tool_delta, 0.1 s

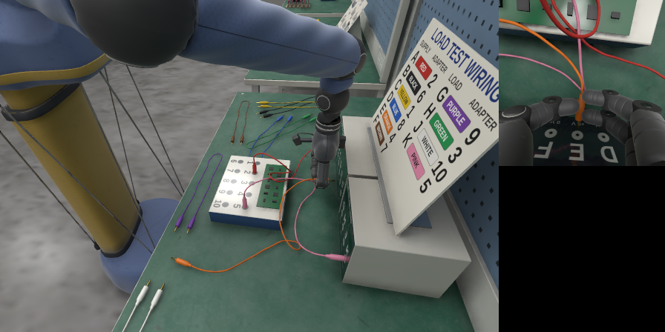R 178 565 591, 0 100 1, 16 -1 99, 3, tips 0 -15 159, 15 10 161, -15 11 161. Base. Camera 1416, -3 65 76, 100 5 0

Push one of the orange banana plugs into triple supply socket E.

R486500502500501498497t500512493i500490495m500489494 B500500500
